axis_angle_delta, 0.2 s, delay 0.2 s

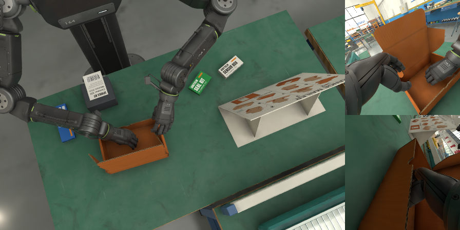R 511 -43 816, 27 -6 -96, 29 96 2, 39, tips 12 14 104, 18 66 105, 3 65 105, -10 66 102, -23 67 92. L 526 81 982, -1 -39 -92, -94 33 -13, 36, tips 13 -17 104, 18 -64 105, 3 -68 105, -10 -69 102, -23 -70 92. Base. Camera 801 36 1927, -28 12 -95, 38 93 0

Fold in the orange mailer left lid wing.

right position: 0.0 -0.3 -1.8; rotation: -0.48 0.86 -0.16 0.7; gripper: 4.0; thumb: 0.8 0.1 0.1; index: 0.2 0.3 0.2; middle: 0.0 0.0 0.0; ring: 0.0 0.0 0.0; little: 0.0 0.0 0.0
left position: 2.8 -3.8 9.3; rotation: 0.50 -0.82 0.26 17.6; gripper: 4.1; thumb: 0.0 0.5 0.0; index: 0.0 -0.2 0.0; middle: 0.0 0.1 0.0; ring: 0.0 0.2 0.0; little: 0.0 0.2 0.0
base: 0.0 0.0 0.0
